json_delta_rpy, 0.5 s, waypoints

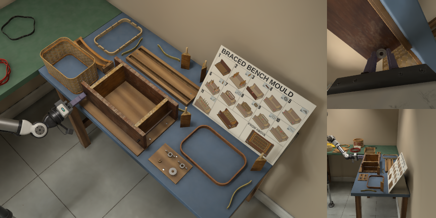R 659 277 66, 97 25 1, -11 48 -87, 27. Base. Camera 518 -620 1264, 28 46 -84, 85 -53 -1

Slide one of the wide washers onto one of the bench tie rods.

{"arm": {"position": {"x": 9.9, "y": 2.3, "z": -0.3}, "rotation": {"roll": -0.2, "pitch": 0.8, "yaw": 0.6}, "grip": 0.00}, "base": {"forward": 0.4, "left": 0.1, "turn_left": 0.0}}
